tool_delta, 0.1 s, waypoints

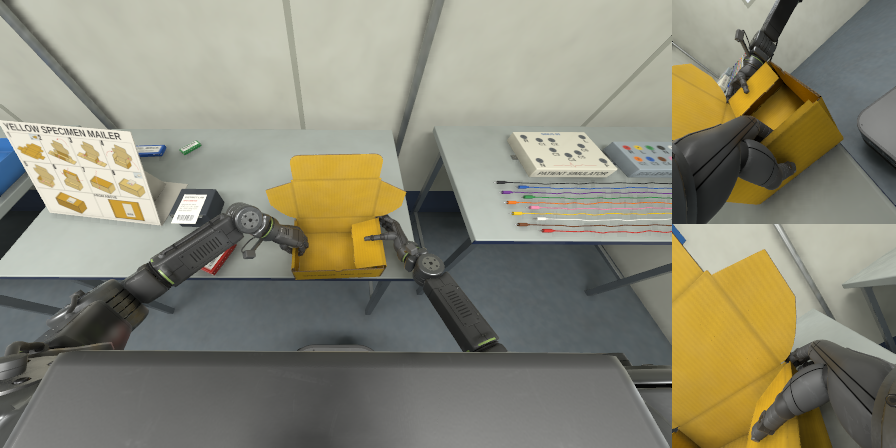R 110 597 370, -91 22 34, 36 3 93, 81, tips 15 -8 103, 18 89 104, 3 90 105, -11 91 102, -23 87 86. L -122 631 301, 0 100 0, -100 0 -6, 3, tips 14 -34 103, 18 -50 105, 4 -50 105, -10 -52 101, -23 -52 91. Base. Head 0 57. Camera 1451, 0 84 54, 100 0 0

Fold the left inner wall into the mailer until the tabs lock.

R499500501500501499499t495501500i500500500m500500500r500499500l500501500 L500500506501500500497t505468480i498523488m500511495r500503499l500500500 B500500500 E499500
